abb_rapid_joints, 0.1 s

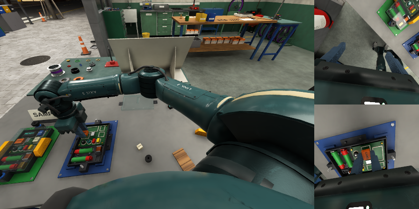R joints 80 3 -87 69 -100 90 5, 498 38 54, 0 -1 -100, 87 -50 0, 21. L joints -24 119 26 97 116 -86 19, 421 416 237, 0 0 -100, 0 -100 0, 110. Torso joints 397. Base. Head -37 44. Camera 95 -49 478, 58 -43 -69, -60 -80 0
T_ROB_R: MoveAbsJ [80.3,3.0,-86.6,68.6,-100.0,89.6,5.3], vmax, fine, tool0;
T_ROB_R: g_MoveTo 20.7;
T_ROB_L: MoveAbsJ [-24.1,119.3,25.8,97.1,116.2,-85.6,18.7], vmax, fine, tool0;
T_ROB_L: g_MoveTo 110.0;
Set_torso [396.6];
Set_base [0.0,0.0,0.0];
Set_head [-36.7,44.0];

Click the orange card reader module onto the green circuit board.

T_ROB_R: MoveAbsJ [80.0,2.9,-86.8,68.3,-100.2,89.2,5.1], vmax, fine, tool0;
T_ROB_R: g_MoveTo 0.0;
